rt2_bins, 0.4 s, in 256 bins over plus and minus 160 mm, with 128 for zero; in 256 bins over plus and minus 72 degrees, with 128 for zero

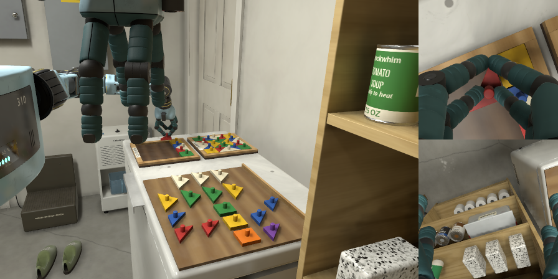R 406 -266 399, 0 0 -100, 0 100 0, 112, tips 19 -66 131, 19 66 131, -19 66 131, -19 -66 131. L 340 705 73, 2 41 -91, 100 -5 0, 0, tips 19 7 130, 19 -7 131, -19 -11 132, -19 13 131. Base. Camera 474 -575 473, 4 95 -32, 100 -3 2

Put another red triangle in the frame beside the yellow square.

0 128 128 128 128 128 128 0 128 128 128 128 128 128 128 128 128 128 128 128 128 128 128 128 128 128 255 128 128 128 128 128 128 128 128 128 128 128 128 128 128 128
